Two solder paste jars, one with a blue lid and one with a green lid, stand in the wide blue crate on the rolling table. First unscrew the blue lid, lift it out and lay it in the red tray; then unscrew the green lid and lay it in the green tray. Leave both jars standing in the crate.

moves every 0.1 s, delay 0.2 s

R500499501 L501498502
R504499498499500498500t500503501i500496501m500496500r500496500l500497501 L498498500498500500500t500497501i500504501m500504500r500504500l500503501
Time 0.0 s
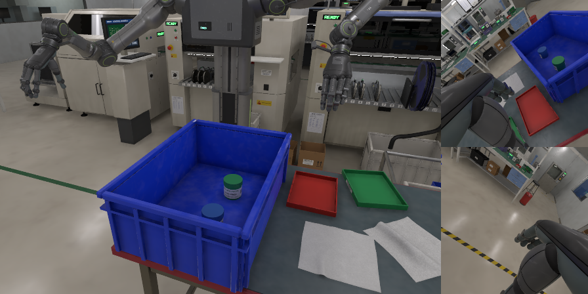C527 R329576532500600500464500407114t518487647i525624648m505625649r485625645l467623622e351557633 L595579503500600500536500593114t518513647i525376648m505376649r485375645l467377622e662479574

R510499493499499496500t500507501i500493501m500493500r500493500l500495503 L494498497496499501500t500493501i500507501m500507500r500507500l500505503
R518500487498499492500t500510501i500490501m500490500r500490500l500493504 L488498493494498502500t500490501i500510501m500510500r500510500l500507504
R525499482498498490500t500511500i500490500m500489500r500489500l500494503 L482498489493498503500t500489500i500510500m500511500r500511500l500506503
R530500479497498488500t500511500i500490500m500489500r500489500l501494503 L478499486492498503500t500489500i500510500m500511500r500511500l501506503
R531499477497498487500t500502500i500501500m500499500r500495500l500496502 L473501483493498503500t500498500i500499500m500501500r500505500l500504502
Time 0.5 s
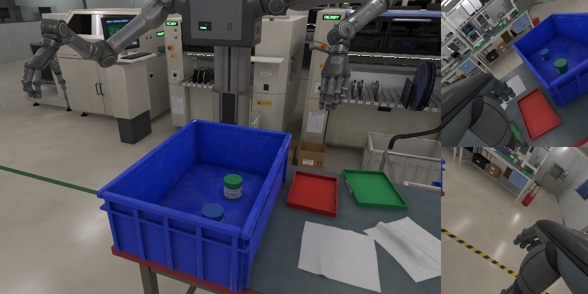C527 R334576528507600499465501406099t518498648i525613650m505614649r485615645l467615626e352558629 L592578501498600495534506594098t518502648i525387650m505386649r485385645l467385626e664493578

R531500477497498487500t500514501i500494500m500495500r500495500l500496502 L470502480494499502500t500486501i500506500m500505500r500505500l500504502
R531500477497499487500t500502500i500499500m500498500r500498500l500498501 L467503477t500498500i500501500m500502500r500502500l500502501
R532500476497498486500t500502499i500498499m500495500r500497500l500497501 L466503475497501500500t500498499i500502499m500505500r500503500l500503501
R536500473497498485500t500498499i500499499m500497500 L462504471t500502499i500501499m500503500r500502500
R540500470497498483500t500510500i500495500m500497500 L459505468500503500500t500490500i500505500m500503500
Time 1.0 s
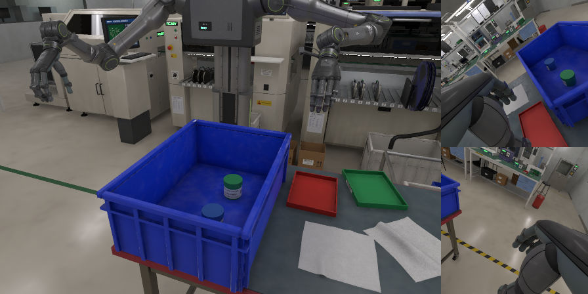C527 R348576517526596495468504405083t518507648i525607650m505607649r485607645l467609629e357560620 L580580491496599487533513594082t518493648i525393650m505393649r485393645l467391629e658532577

R545501466496498481500t500501500i500499500m500499500 L454506463502504500500t500499500i500501500m500501500
R551502462495497479500i500499500 L448507457504506499500i500501500
R556502458495497477500 L442508453505507499500
R559503456495497476500t500497500 L439509450506507499500t500503500
R560503455495497476500 L439510450506506500500
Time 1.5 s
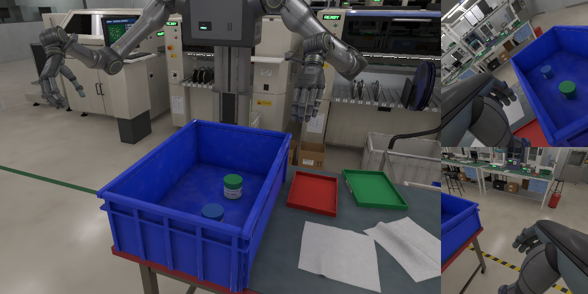C527 R369577502552585492474507404079t518508648i525605649m505605649r485606645l467608629e366563608 L560583474496600491538510592079t518492648i525395649m505395649r485394645l467392629e629563559

R561503456494497476500 L439511450506505501500
R562502456494498477500 L441512451506504501500
R562502457494498477500 L441514451506502501500
R563501457494499477500 L442518451505499501500
R563502457494500477500 L443522452504497500500
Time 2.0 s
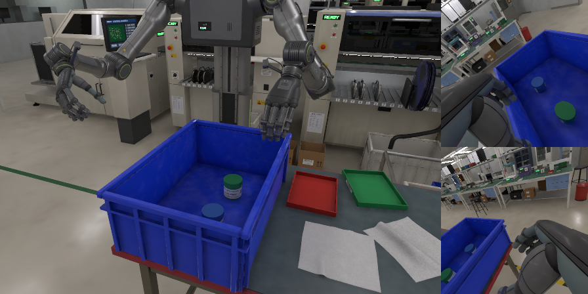C527 R396577482578562490481508402081t518506648i525605649m505605649r485606645l467608629e381565593 L534589453495600503545500589081t518494648i525395649m505395649r485394645l467392629e592572538

R563501457494501477500 L444526454503494499500
R564502458494502478500 L444529455501492498500
R564501459494503479500 L446533458499490497500
R564502461494504481500 L447537462496489496500
R562501464495505482500 L451538467494489496500
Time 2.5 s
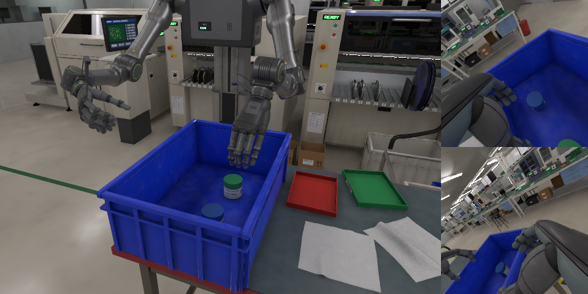C527 R424577463594531486484505401081t518506648i525605649m505605649r485606645l467608629e399564579 L510600433495599509538493592081t518494648i525395649m505395649r485394645l467392629e560567525

R557500467496505485500 L457538473492490496500
R550500473497506487500 L467536481492492497500
R539499479498505491500 L481533490493495498500
R528500487499504494500 L493526496
R515499494499503497500 L501516499
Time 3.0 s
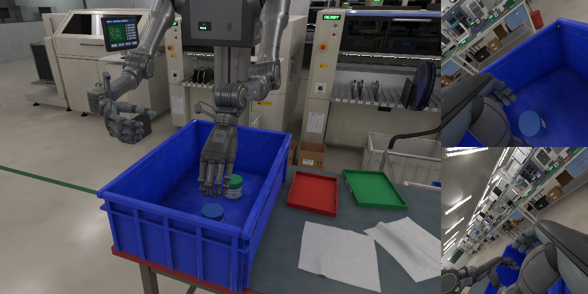C527 R447577448597509479479504402081t518506648i525605649m505605649r485606645l467608629e415558568 L492616422500600503527498596081t518494648i525395649m505395649r485394645l467392629e539560522

R507498500 L504507500
hold
hold
hold
hold
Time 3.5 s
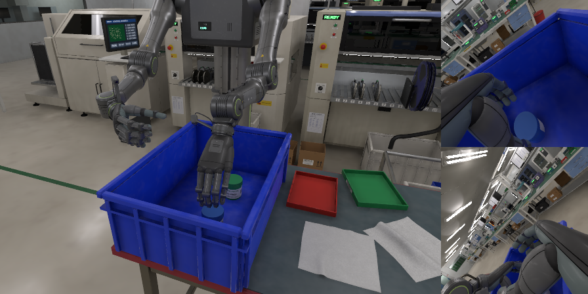C527 R451577446597506477476504403081t518506648i525605649m505605649r485606645l467608629e417557567 L492621421500600500526500597081t518494648i525395649m505395649r485394645l467392629e538561523

hold
hold
L501497503
hold
hold
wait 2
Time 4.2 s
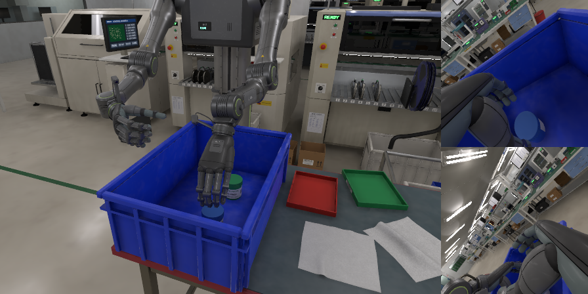C527 R451577446597506477476504403081t518506648i525605649m505605649r485606645l467608629e417557567 L493620421500600500526500597081t518494648i525395649m505395649r485394645l467392629e539561523

R500500503 L500500502
R500504503e499499495 L500504502e496501496
R500506504e499503496 L500507502e497504496
R500505504e499504496 L500506502e497503496
hold
hold
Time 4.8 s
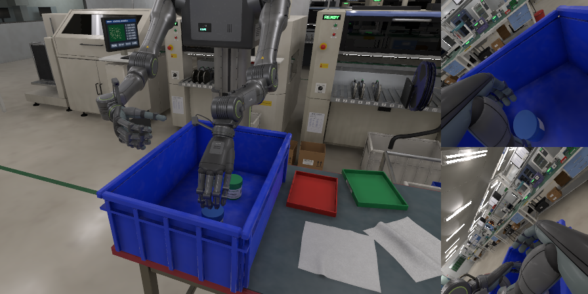C527 R450579446597506477476504403081t518506648i525605649m505605649r485606645l467608629e417559567 L493623421500600500526500597081t518494648i525395649m505395649r485394645l467392629e539564523

hold
R501498504
hold
hold
L501504501t500498500i500502500m500502500r500502500l500502501
L501510499500499500500t500493500i500504500
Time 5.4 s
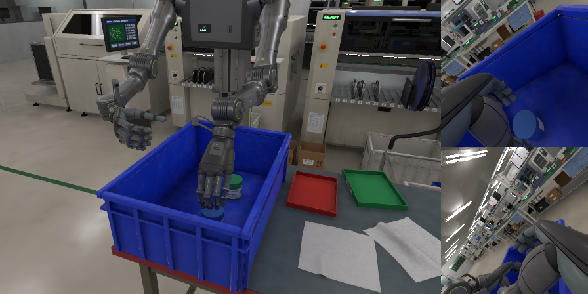C527 R451580446597506477476504403081t518506648i525605649m505605649r485606645l467608629e417559567 L493623421500600500526500597081t518494648i525395649m505395649r485394645l467392629e539564523

L502519498t500499500i500502500m500501500
L501525497t500496500i500503500m500502500r500501500
L501526499t500502500i500499500m500501500
L501522501t500501500l500499500
L501516503i500499500
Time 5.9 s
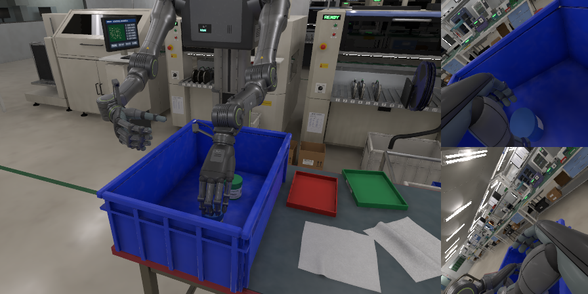C527 R451580446597506477476504403081t518506648i525605649m505605649r485606645l467608629e417559567 L493630420500600500525500597074t518490648i525399649m505397649r485396645l467394630e536561521

L500509503l500501500
L500503503
hold
Ll500498499
Ll500498499
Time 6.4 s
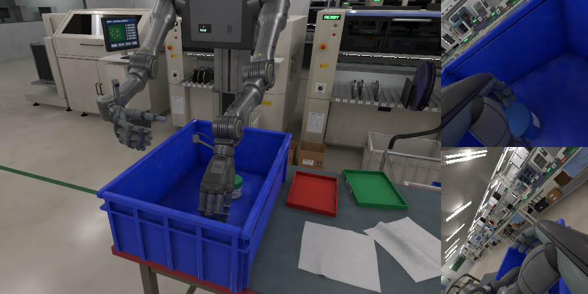C527 R451579446597506477476504403081t518506648i525605649m505605649r485606645l467608629e417560567 L493636420500600500525500597075t518491648i525398649m505398649r485397645l468399631e535559520

Ll500498499
Ll500498499
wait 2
L500497504
hold
L500497505
L500497504
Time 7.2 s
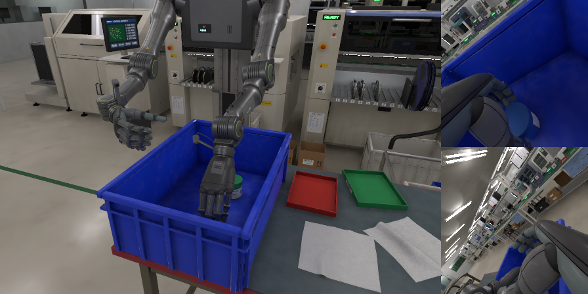C527 R451580446597506477476504403081t518506648i525605649m505605649r485606645l467608629e417559567 L493636420500600500525500597076t518491648i525398649m505398649r485397645l469402632e535559521

hold
hold
Lt500499500i500502500m500501500r500501500l498491498
Lt500496500i500505500m500505500r500505500l498495498
Li500506500l498496498
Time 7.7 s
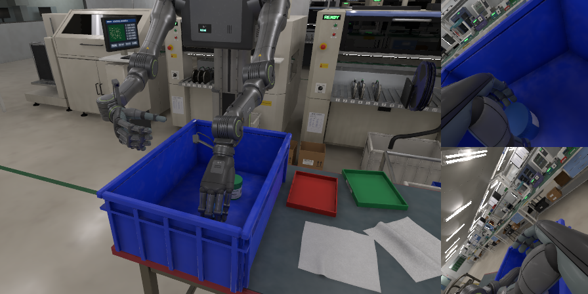C527 R451580446597506477476504403081t518506648i525605649m505605649r485606645l467608629e417559567 L493636420500600500525500597075t518491648i525398649m505398649r485397645l469401632e535560521

Lt500495500i500505500m500505500r500505500l499500499
Lt500496500i500505500m500505500r500505500l499498498
Lt500496500i500505500m500505500r500505500l499496498
Lt500496500i500501500m500505500r500505500l499494498
Lt500501500m500501500r500505500
